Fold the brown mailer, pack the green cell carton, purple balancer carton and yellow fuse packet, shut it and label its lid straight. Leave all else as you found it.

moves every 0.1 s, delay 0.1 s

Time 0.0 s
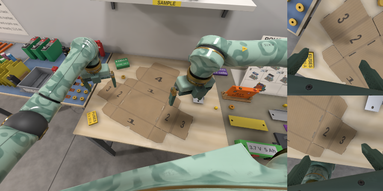C556 R541603313500600501598500522110e612541301 L449620342499600500598501522110e420581278

hold
B500502497
B498508488
B497517476
R499499498 L499499498 B496525464
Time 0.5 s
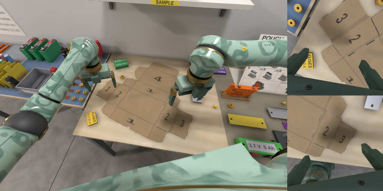C556 R541603313500600500598500522110e612541301 L449620342499600500598501522110e419581278

B495532454
B494539444
B494544436
B494548430
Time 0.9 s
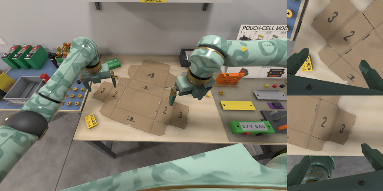C556 R541603313500600501598500522110e612542301 L449619342499600500598501522110e419581278

B494551426
B493553424
B493554423
B494553425
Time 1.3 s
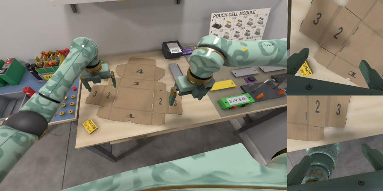C556 R541603313500600501598500522110e612542301 L449619342499600500598501522110e420581278

B494550428
B494546433
B494541440
B495535449
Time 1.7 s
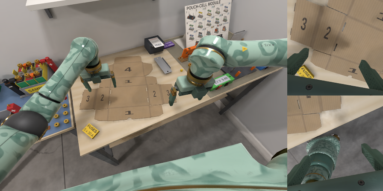C556 R541603313500600501598500522110e613542301 L449619342499600500598501522110e420581278

B495529459
B496521470
B498512482
B499505493
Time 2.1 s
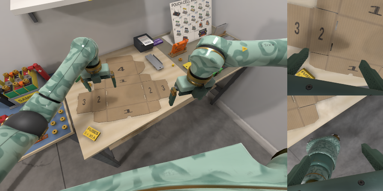C556 R541603313500600501598500522110e613542301 L449619342500600500598500522110e420581279

R501500501
hold
hold
hold
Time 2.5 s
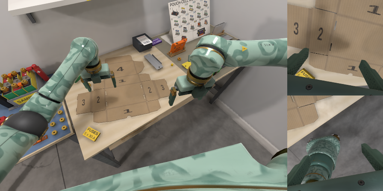C556 R541603313500600501598500522110e612541301 L449620342499600500598501522110e420581278

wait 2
R499499499
R497499498499501501500
R493499496498502503500
R490498495497502505500e498499501
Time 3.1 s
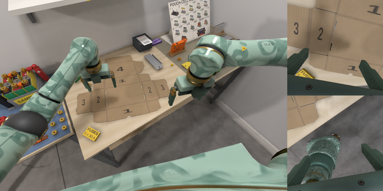C556 R540603313499600500598501521110e612542301 L449620342499600500598501522110e420581278

R487497493495503506500e498497502
R483496491494504507500e497498503
R480494489492505509500e498499502
R476492489491506510500e497498503
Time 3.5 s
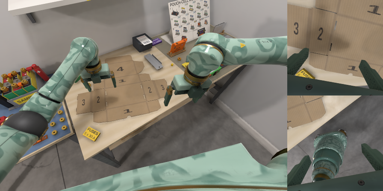C556 R534602309489599492598512516110e611541302 L449619342499600500598501522110e420581278

R473490487490508511500e496498504
R470486486488509512500e496498504
R467482485486511514500e496498503
R463478485484512515500e495498504
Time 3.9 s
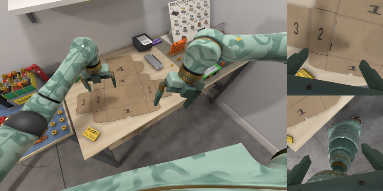C556 R521597304471593479595530500110e609540304 L449619342499600500598501522110e420581278

R461474486482514515500e495498505
R460468488480516515500e494497505
R459463491477518515500e494497505
R458457495475520515500e494498505
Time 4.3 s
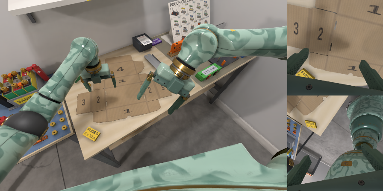C556 R504585298446576464584545469110e605538307 L449620342499600500598501522110e420581278

R458453499472522515500e493497505
R459449506470523515500e493496505
R461447513468524514500e491496506
R463447521466525513500e491497506
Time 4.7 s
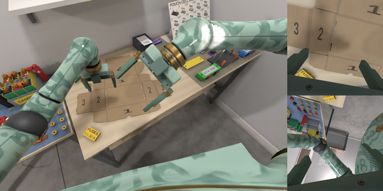C556 R486564299420545460557538427110e601536310 L449620342499600500598501522110e420582278

R467448529463526512500e492497505
R472450536461527511500e491496505
R477456543460527510500e492496505
R481463549459527509500e489497506
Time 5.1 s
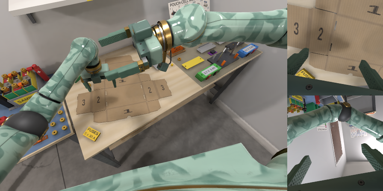C556 R473542312403513480520494402110e597534312 L449620342499600500598501522110e420582278

R486472552458528508500
R491482553457528507500
R496491553456528506500e489495505
R501501551457527504500e488498505
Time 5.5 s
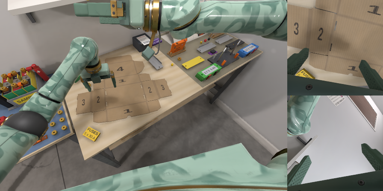C556 R467531335401501517487436425110e592530314 L449619342499600500598501522110e420581278

R505512545457527502500
R509520538458527501500
R512525529460526499500e488493504
R515529521462525497500e488495504
